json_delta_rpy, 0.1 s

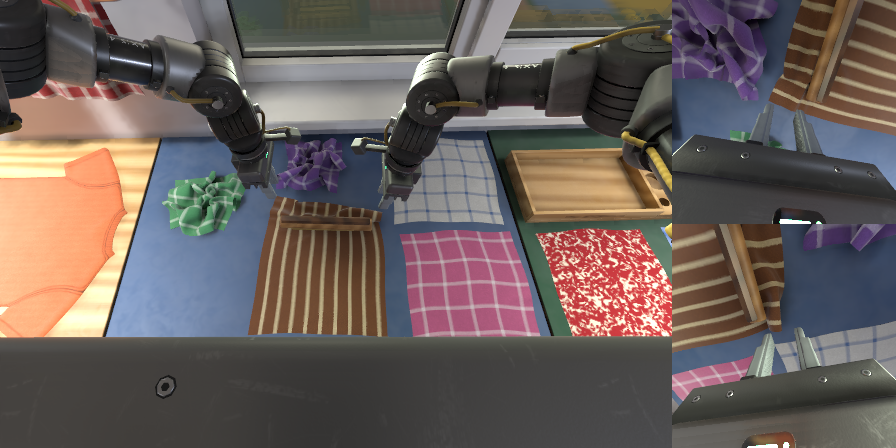R 514 -108 854, 1 13 -99, 100 -4 0, 30. L 536 143 862, 0 -14 -99, -100 3 0, 29. Base. Head 0 62. Camera 115 0 1475, 47 0 -88, 0 -100 0

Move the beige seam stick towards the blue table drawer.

{"right": {"position": {"x": -0.5, "y": -1.2, "z": -0.3}, "rotation": {"roll": 0.5, "pitch": 0.0, "yaw": 0.0}}, "left": {"position": {"x": -3.9, "y": -8.9, "z": -0.2}, "rotation": {"roll": 0.4, "pitch": 0.0, "yaw": 0.0}, "grip": 0.29}}
